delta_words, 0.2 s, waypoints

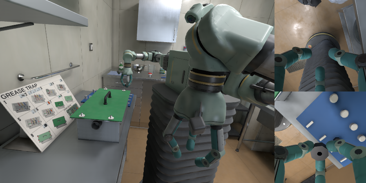R -68 325 1121, 0 100 0, -25 0 97, 25, tips 0 -21 146, 17 10 146, -18 10 146. L 129 216 247, 0 100 0, -100 0 -6, 34, tips 0 25 147, 21 -13 146, -22 -13 147. Base. Camera 492, 2 32 95, 100 -7 0

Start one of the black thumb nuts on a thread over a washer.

R left 5 up 20 near 47 ccw 13 close 14t500513494i484491492m516490492 L right 0 open 1t500501500i500500500m499500500 B500500500
